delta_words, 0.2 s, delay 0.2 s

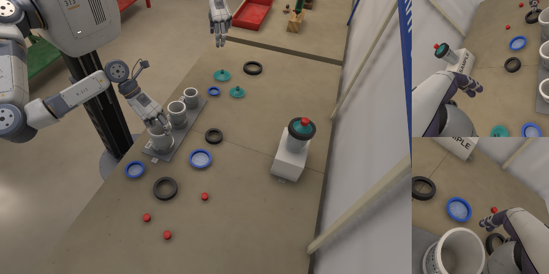R -183 678 603, 0 100 0, 83 0 -55, 96, tips 15 -10 123, 23 104 125, 6 105 125, -10 42 63, -22 40 58. L 37 541 946, 0 100 0, -28 0 96, 88, tips 15 5 124, 24 -98 126, 6 -98 125, -10 -40 66, -22 -39 59. Base. Camera 1731, 0 78 63, 100 1 0

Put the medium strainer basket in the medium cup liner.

R left 47 down 32 near 54 tipaway 0t501500500i500501500m500500500r500499502l501499501 L left 1 up 1 tipaway 0 close 1t500500500i500501500m500500500r500500500l500499500 B500500500
